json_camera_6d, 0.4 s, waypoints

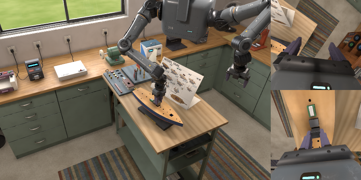R 168 85 1657, -1 80 60, 78 -38 51, 29. L 604 -50 1350, 20 57 80, 77 41 -49, 94. Base. Camera 1237, 0 -79 -61
{"right": {"position": [0.168, 0.085, 1.657], "rotation": [-0.631, -0.472, 0.616, 0.776, -0.378, 0.505], "gripper": 0.029}, "left": {"position": [0.604, -0.050, 1.350], "rotation": [0.609, -0.707, 0.359, 0.768, 0.413, -0.488], "gripper": 0.094}, "base": [0.000, 0.000, 0.000]}

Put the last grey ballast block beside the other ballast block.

{"right": {"position": [0.168, 0.093, 1.663], "rotation": [-0.632, -0.473, 0.614, 0.775, -0.382, 0.503], "gripper": 0.000}, "left": {"position": [0.604, -0.050, 1.350], "rotation": [0.607, -0.702, 0.373, 0.772, 0.411, -0.485], "gripper": 0.094}, "base": [0.000, 0.001, -0.001]}
